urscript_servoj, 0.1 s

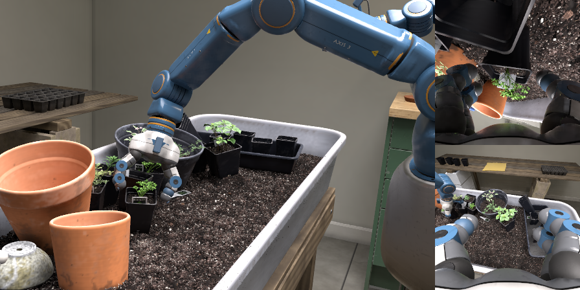R joints 11 31 52 126 10 -20 43, 449 146 406, 55 77 -31, 81 -59 -4, 78, tips 0 -51 116, 15 49 117, -15 49 117. L joints 53 45 7 77 -60 57 69, 313 658 99, -34 35 -87, -24 -93 -28, 75, tips 0 50 116, 15 -48 117, -16 -48 117. Torso joints 221. Camera -673 929 455, 89 -39 -25, -39 -92 6
servoj([0.1986, 0.5326, 0.8998, 2.1972, 0.1690, -0.3557, 0.7519]) # right
rq_move(82) # right
set_thumb([0.000, -0.051, 0.116]) # right
set_index([0.015, 0.049, 0.117]) # right
set_middle([-0.015, 0.049, 0.117]) # right
servoj([0.9219, 0.7834, 0.1180, 1.3515, -1.0500, 0.9929, 1.2028]) # left
rq_move(87) # left
set_thumb([0.000, 0.050, 0.116]) # left
set_index([0.015, -0.048, 0.117]) # left
set_middle([-0.016, -0.048, 0.117]) # left
set_torso([0.221])

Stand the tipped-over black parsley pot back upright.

servoj([0.2001, 0.5321, 0.9009, 2.1980, 0.1684, -0.3557, 0.7524]) # right
rq_move(80) # right
set_index([0.015, 0.050, 0.117]) # right
servoj([0.9189, 0.7020, 0.1213, 1.4033, -1.0261, 1.0148, 1.1774]) # left
rq_move(86) # left
set_thumb([0.000, 0.049, 0.116]) # left
set_index([0.015, -0.049, 0.117]) # left
set_middle([-0.016, -0.049, 0.117]) # left
